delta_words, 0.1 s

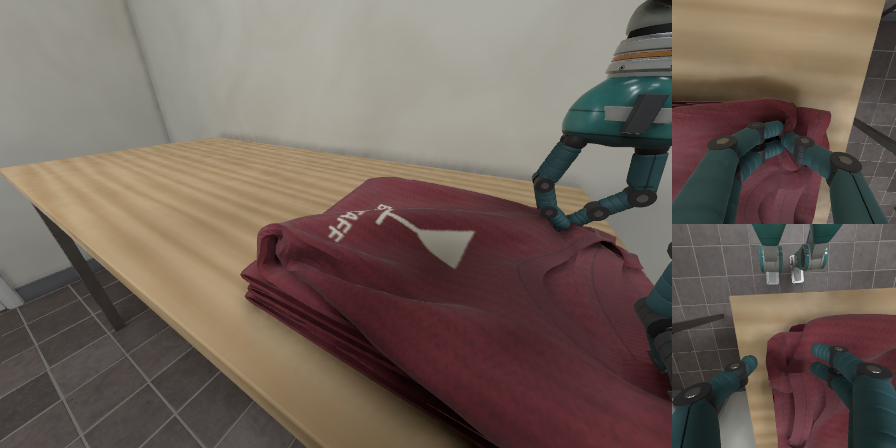R 189 106 40, -6 100 4, -84 -7 54, 58, tips 0 -38 146, 12 37 147, -12 37 147. L 285 133 261, -3 100 0, 85 2 -53, 0, tips 0 6 142, 12 -9 145, -12 -8 145. Base. Head 32 29. Camera 220, 0 48 88, 100 0 0

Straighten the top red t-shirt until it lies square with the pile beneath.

R right 0 open 1t500500500i500500500m500499500 L left 2 down 2 away 1 open 1t500479488i500520490m500518490 B500500500 E500500
